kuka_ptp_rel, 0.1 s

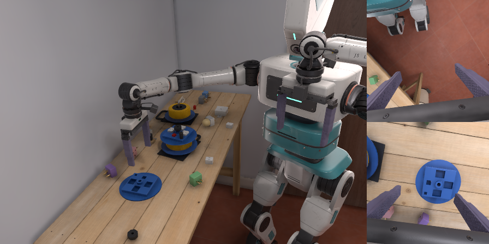R joints 86 38 -70 55 -102 103 -103, 591 -358 139, -1 1 -100, 88 48 0, 128. L joints 141 40 -103 110 133 -97 68, 338 158 325, 0 0 -100, 0 100 0, 128. Torso joints 319. Base. Camera 1082 537 794, -55 -69 -47, -75 65 -7

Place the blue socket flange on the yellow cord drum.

R: PTP_REL {A1 -0.42, A2 -1.82, A3 -0.39, A4 -2.59, A5 -0.42, A6 -1.29, A7 -0.72}
